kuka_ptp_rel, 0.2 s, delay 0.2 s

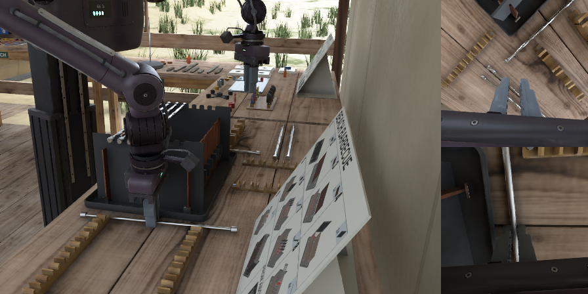R joints 85 40 -119 93 -55 -1 116, 447 -192 14, -5 9 -99, 44 -89 -10, 9. L joints 127 63 -133 126 -73 8 -148, 383 279 202, 0 0 -100, -90 43 0, 14. Torso joints 785. Base. Camera 1006 -745 457, -54 77 -34, 81 58 2

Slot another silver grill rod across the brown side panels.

R: PTP_REL {A1 1.13, A2 0.75, A3 0.65, A4 1.45, A5 -1.36, A6 0.17, A7 0.59}
R: GRIP(0.1)
L: PTP_REL {A1 0.02, A2 0.05, A3 -0.01, A4 0.05, A5 -0.01, A6 -0.03, A7 0.01}
